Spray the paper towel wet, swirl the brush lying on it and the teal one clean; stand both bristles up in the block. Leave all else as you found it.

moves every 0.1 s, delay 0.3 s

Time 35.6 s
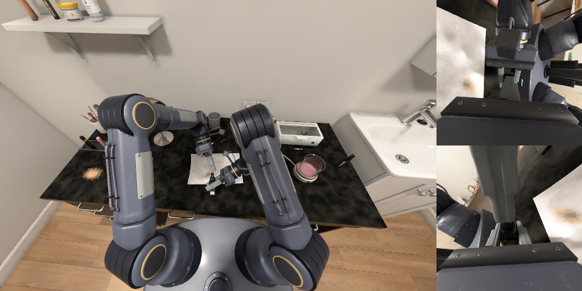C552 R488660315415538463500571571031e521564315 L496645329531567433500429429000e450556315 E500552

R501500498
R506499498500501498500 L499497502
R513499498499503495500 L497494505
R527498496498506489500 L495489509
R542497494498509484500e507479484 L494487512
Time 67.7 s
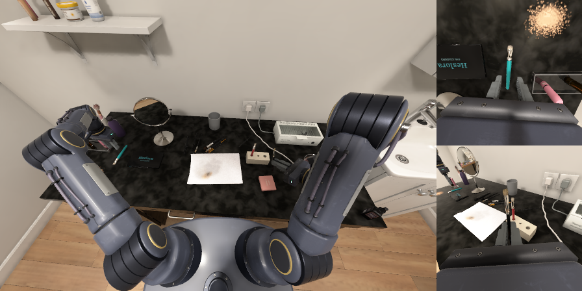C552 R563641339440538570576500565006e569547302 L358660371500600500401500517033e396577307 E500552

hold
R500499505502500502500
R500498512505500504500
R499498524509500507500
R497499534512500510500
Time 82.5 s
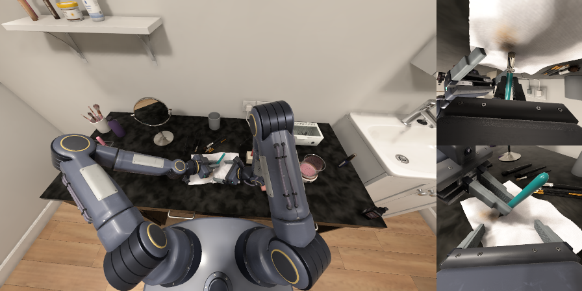C552 R503675345429557541550500587109e534564320 L500665350573553543450500586013e395588312 E500552

L494499518
L499497515
L505495509
L514492497
L521491486
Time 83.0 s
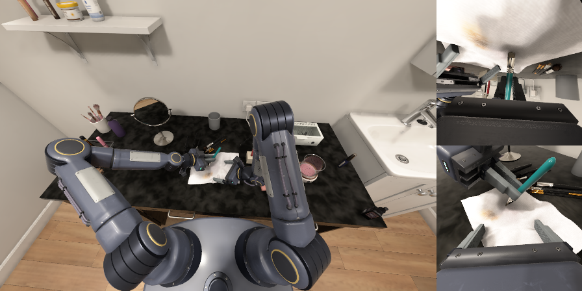C552 R503675345429557541550500587109e534564320 L495665359573553543450500586013e392590310 E500552

L525493480
L524496480
L515498487
hold
hold
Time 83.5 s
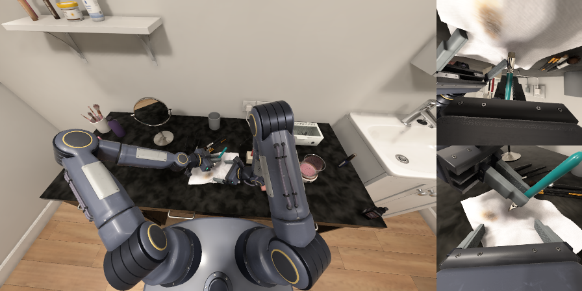C552 R503675345429557541550500587109e534564320 L504662355573553543450500586013e398585314 E500552

hold
L499505492
L497509485
L494509488
L492505498
L489502506
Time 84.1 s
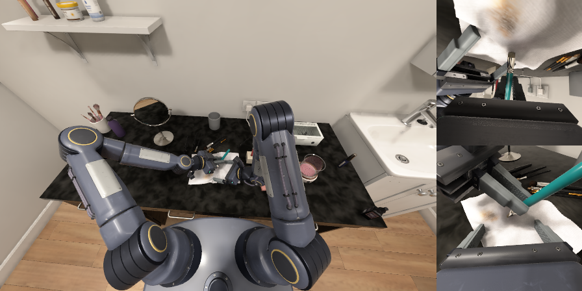C552 R503675345429557541550500587109e534564320 L506662352573553543450500586013e401584316 E500552

L487500512
L487500516
L490500517
L492500519
L494499519
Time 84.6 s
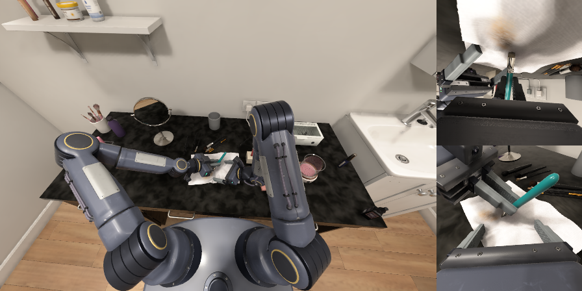C552 R503675345429557541550500587109e534564320 L501665352573553543450500586013e396588313 E500552

L498497515
L505495508
L518493496
L528494484
L527499473
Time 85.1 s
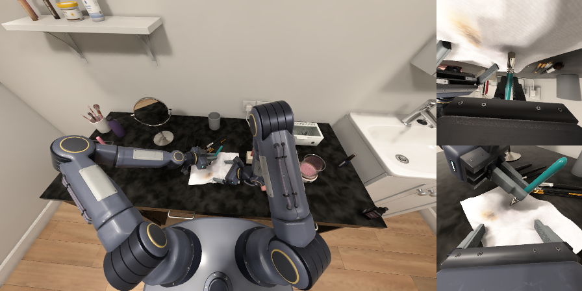C552 R503675345429557541550500587109e534564320 L497665361573553543450500586013e394590312 E500552

L518505469e511500510
L505506479
L496504493
L490502506
L488500512
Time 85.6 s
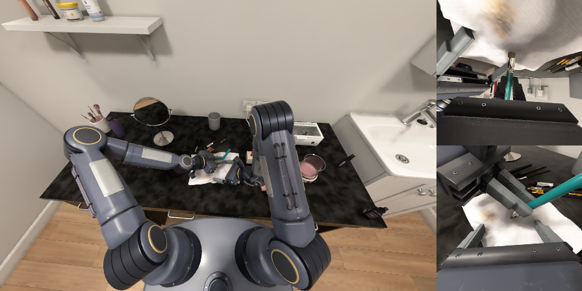C552 R502675345429557541550500587109e534564320 L507664354573553543449500586013e403586318 E500552

L487500516
L489500518
L491500519
L494499518
L499497514
